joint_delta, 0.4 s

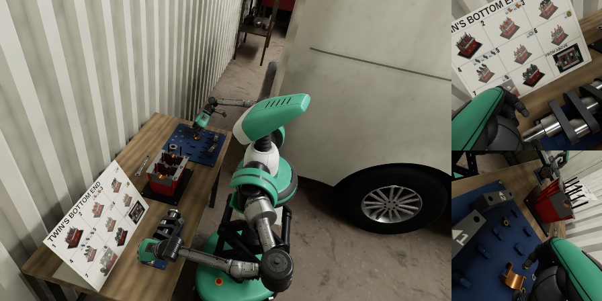R joints 10 86 -15 87 131 -67 -114, 449 -442 54, 34 4 -94, -2 100 3, 26, tips 15 18 124, 15 75 125, 6 44 74, -10 40 66, -21 39 60. L joints 89 119 -95 126 98 -39 5, 359 414 96, 0 -25 -97, -100 1 0, 25, tips 15 -19 125, 15 -74 125, 7 -43 74, -10 -40 66, -21 -39 59. Torso joints 231. Base. Camera 96 935 1112, 9 -77 -63, -96 -23 14

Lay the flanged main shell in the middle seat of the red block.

R492502498502505512493499t500500500i500500500m500500500r500500500l501500500 L500500500500499500500499t500500500i500500499m499500500r500500500l500500500 B500500500
